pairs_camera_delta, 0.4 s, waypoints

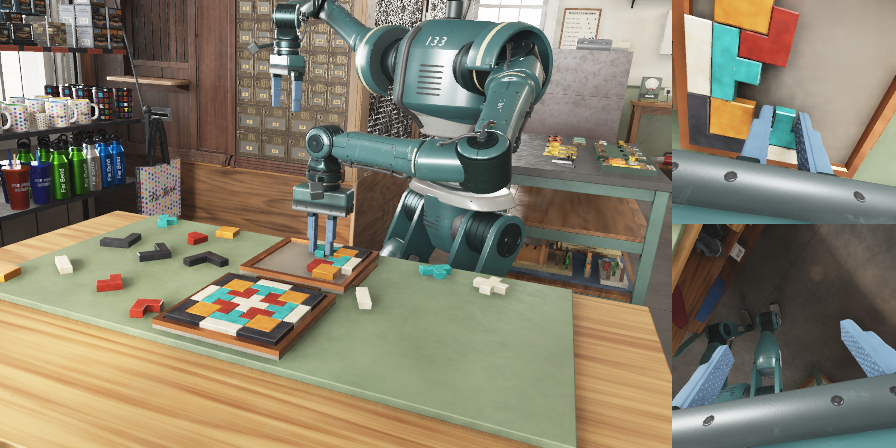R -127 -304 1420, -5 96 29, -49 -28 82, 110. L -29 45 1107, -5 96 28, -93 -15 33, 24. Base. Camera 403, 5 -96 -29

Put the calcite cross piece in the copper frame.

L: position x=+4 y=-71 z=-22 | base forward=+0 left=+0 turn_left=+0.0
